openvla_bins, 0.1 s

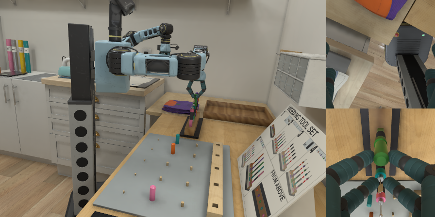R 170 -69 1203, -6 95 29, 97 13 -21, 13, tips 19 -14 131, 19 15 131, -19 11 130, -19 -10 130. L 5 -280 1479, -7 95 29, 21 30 -93, 112, tips 19 66 131, 19 -66 131, -19 -66 131, -19 66 131. Base. Camera 466, 6 -95 -29

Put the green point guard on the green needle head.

128 128 128 128 128 128 0 128 128 128 128 129 128 128 129 128 128 127 128 128 128 128 128 128 128 255 128 128 128 128 128 128 128 128 128 128 128 128 128 128 128
